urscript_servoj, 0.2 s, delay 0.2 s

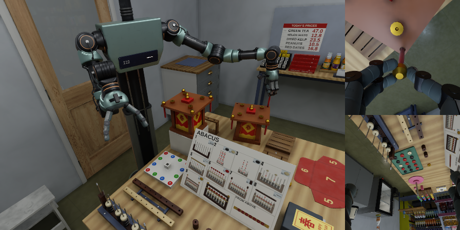R joints 19 0 127 0 -111 -90, 541 -238 398, 56 0 -83, 0 100 0, 126, tips 0 -75 146, 12 74 147, -12 74 147. L joints 33 49 56 38 -92 -49, 510 650 272, 8 8 -99, -91 40 -4, 11, tips 0 13 145, 12 -15 146, -12 -15 146. Torso joints 935. Base. Camera 1142 -350 795, -76 39 -52, 50 86 -8
servoj([0.3271, 0.0085, 2.2094, 0.0073, -1.9348, -1.5651]) # right
rq_move(0) # right
set_thumb([0.000, -0.075, 0.146]) # right
set_index([0.012, 0.074, 0.147]) # right
set_middle([-0.012, 0.074, 0.147]) # right
servoj([0.5783, 0.8526, 0.9802, 0.6554, -1.6103, -0.8544]) # left
rq_move(233) # left
set_thumb([0.000, 0.013, 0.145]) # left
set_index([0.012, -0.015, 0.146]) # left
set_middle([-0.012, -0.015, 0.146]) # left
set_torso([0.935])
set_base([0.000, 0.000, 0.0000])

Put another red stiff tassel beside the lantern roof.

servoj([0.5743, 0.7924, 0.8496, 0.6101, -1.4800, -0.9017]) # left
rq_move(255) # left
set_thumb([0.000, 0.002, 0.141]) # left
set_index([0.012, -0.005, 0.143]) # left
set_middle([-0.012, -0.004, 0.142]) # left
set_base([0.000, 0.000, 0.0004])
